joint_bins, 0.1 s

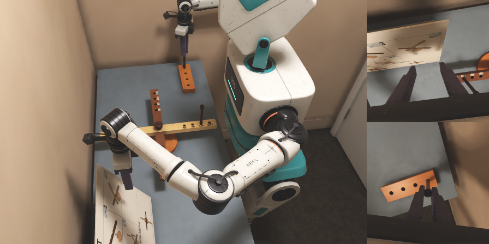R joints 82 118 -86 116 -88 85 26, 220 -556 129, 0 0 -100, -48 -88 0, 17. L joints 101 36 -87 82 -82 101 -133, 522 200 240, 0 0 -100, -2 -100 0, 56. Torso joints 327. Base. Camera 439 789 1143, -10 -66 -75, -99 16 0

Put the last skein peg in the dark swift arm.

132 128 134 127 131 138 128 15 129 128 128 127 128 129 128 112 127 128 128 128
